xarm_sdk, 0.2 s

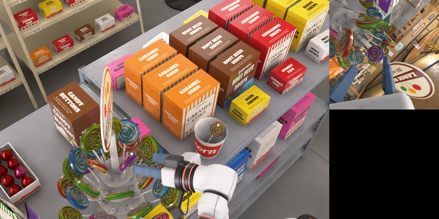R 548 -206 454, 87 -33 -37, 49 72 49, 75. Camera 488 274 1282, 1 -63 -78, -100 -4 2
arm.set_servo_cartesian([547.8, -205.9, 454.1, 127.2, 51.8, 99.9])
arm.set_gripper_position(662)

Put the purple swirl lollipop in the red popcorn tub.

arm.set_servo_cartesian([550.7, -196.6, 451.1, 128.1, 51.7, 101.8])
